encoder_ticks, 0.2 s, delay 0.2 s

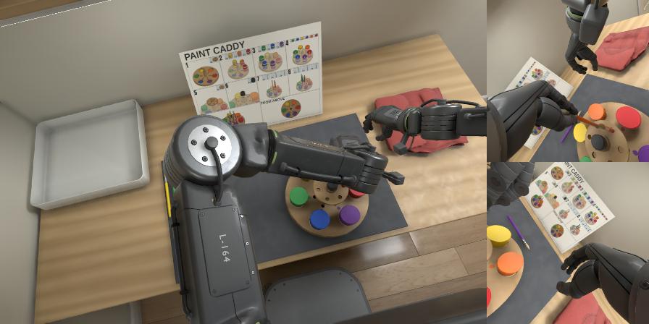R joints 96 58 -124 115 43 -38 63, 504 -209 176, 0 0 -100, 94 34 0, 20, tips 12 23 104, 20 56 106, 6 56 105, -8 33 55, -18 32 50. L joints 101 5 -117 111 50 -66 102, 435 -91 221, 1 2 -100, -94 34 -1, 0, tips 12 -30 104, 20 -40 105, 5 -45 105, -9 -35 49, -18 -34 45. Torso joints 786. Base. Camera 195 154 894, 40 0 -91, -22 -97 -9
3144,2706,641,3356,2538,1611,2766,20,12,23,104,20,56,106,6,56,105,-8,33,55,-18,32,50,3201,2101,721,3314,2618,1302,3210,0,12,-30,104,20,-40,105,5,-45,105,-9,-35,49,-18,-34,45,786,0,0,2048

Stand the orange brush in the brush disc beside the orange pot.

3144,2706,641,3356,2538,1611,2766,21,12,23,104,20,56,106,6,56,105,-8,33,54,-17,32,49,3141,2100,693,3294,2544,1312,3236,0,13,-37,102,20,-40,105,5,-40,103,-9,-35,49,-17,-33,46,786,0,0,2048
